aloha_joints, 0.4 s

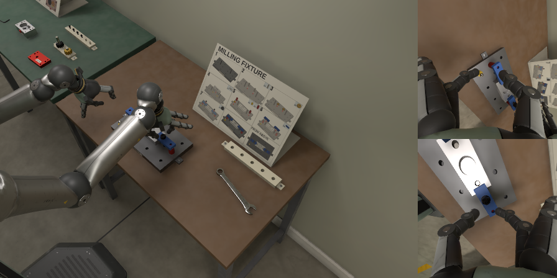R joints 27 -9 -2 80 -27 -101 55, 625 -107 124, 13 5 -99, 91 -39 10, 29, tips 0 -24 145, 23 101 131, 0 22 147, -23 101 131. L joints 7 11 -22 112 3 -87 173, 566 150 148, 50 2 -87, 77 -48 43, 36, tips 0 31 145, 23 -99 133, 0 -23 147, -23 -102 129. Torso joints 935. Base. Camera 182 -778 1158, 42 41 -81, 70 -71 0
[0.121, 0.192, -0.388, 1.960, 0.044, -1.526, 3.028, 0.29, 0.000, 0.031, 0.145, 0.023, -0.099, 0.133, 0.000, -0.023, 0.147, -0.023, -0.102, 0.129, 0.468, -0.154, -0.038, 1.395, -0.470, -1.757, 0.955, 0.23, 0.000, -0.024, 0.145, 0.023, 0.101, 0.131, 0.000, 0.022, 0.147, -0.023, 0.101, 0.131, 0.935, 0.000, 0.000, 0.000]

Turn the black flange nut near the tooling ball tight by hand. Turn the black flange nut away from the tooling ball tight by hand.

[0.480, -0.030, -0.480, 1.446, 0.534, -1.782, 2.941, 0.23, 0.000, 0.024, 0.144, 0.023, -0.102, 0.129, 0.000, -0.021, 0.147, -0.023, -0.103, 0.129, 0.596, -0.175, -0.044, 1.179, -0.498, -1.814, 0.856, 0.23, 0.000, -0.024, 0.145, 0.023, 0.103, 0.129, 0.000, 0.022, 0.147, -0.023, 0.104, 0.128, 0.935, 0.000, 0.000, -0.001]
